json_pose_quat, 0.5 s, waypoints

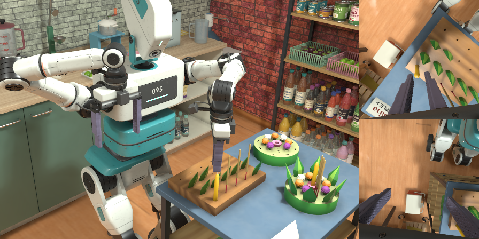R 304 -278 1107, 0 0 -100, 0 100 0, 128. L 509 -46 1009, -1 1 -100, -76 65 2, 26. Base. Camera 1262 -897 1752, -66 60 -46, 66 75 3
{"right": {"position": [0.304, -0.278, 1.107], "rotation": [0.000, 0.000, -1.000, 0.000], "gripper": 0.128}, "left": {"position": [0.509, -0.046, 1.009], "rotation": [0.005, 0.416, -0.909, -0.007], "gripper": 0.026}, "base": [0.000, 0.000, 0.000]}

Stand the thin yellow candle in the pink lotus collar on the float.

{"right": {"position": [0.303, -0.277, 1.107]}, "left": {"position": [0.516, -0.047, 0.933], "rotation": [0.002, 0.416, -0.909, -0.001]}}
